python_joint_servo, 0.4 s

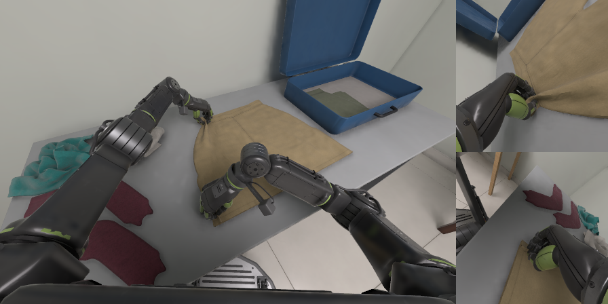R joints 44 21 -61 118 73 -84 -31, 280 36 774, 1 -1 -100, -38 93 -2, 0, tips 17 48 119, 21 61 124, 5 60 123, -12 61 122, -28 63 109. L joints 76 6 -49 16 82 -63 -69, 694 129 775, 9 1 -100, -45 89 -3, 2, tips 16 -44 120, 20 -60 124, 4 -61 124, -12 -61 122, -28 -62 109. Torso joints 311. Base. Head 1 50. Camera 98 3 1275, 64 2 -77, 3 -100 0
right.servo_j([0.774, 0.361, -1.063, 2.064, 1.275, -1.466, -0.540])
right.gripper.move(0.000)
right.move_thumb(0.017, 0.048, 0.119)
right.move_index(0.021, 0.061, 0.124)
right.move_middle(0.005, 0.060, 0.123)
right.move_ring(-0.012, 0.061, 0.122)
right.move_little(-0.028, 0.063, 0.109)
left.servo_j([1.319, 0.110, -0.850, 0.274, 1.427, -1.105, -1.199])
left.gripper.move(0.002)
left.move_thumb(0.016, -0.044, 0.120)
left.move_index(0.020, -0.060, 0.124)
left.move_middle(0.004, -0.061, 0.124)
left.move_ring(-0.012, -0.061, 0.122)
left.move_little(-0.028, -0.062, 0.109)
torso.move(0.311)
base.move(0.000, 0.000, 0.000)
head.move(0.026, 0.872)

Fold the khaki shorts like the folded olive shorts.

right.servo_j([0.772, 0.372, -1.062, 2.060, 1.278, -1.467, -0.552])
right.move_thumb(0.021, 0.073, 0.103)
right.move_index(0.020, 0.039, 0.116)
right.move_middle(0.005, 0.052, 0.121)
right.move_ring(-0.012, 0.058, 0.122)
right.move_little(-0.027, 0.059, 0.109)
left.servo_j([1.358, 0.053, -0.835, 0.131, 1.440, -1.091, -1.277])
left.gripper.move(0.000)
left.move_thumb(0.021, -0.073, 0.103)
left.move_index(0.020, -0.040, 0.116)
left.move_middle(0.004, -0.049, 0.120)
left.move_ring(-0.012, -0.057, 0.122)
left.move_little(-0.027, -0.060, 0.109)
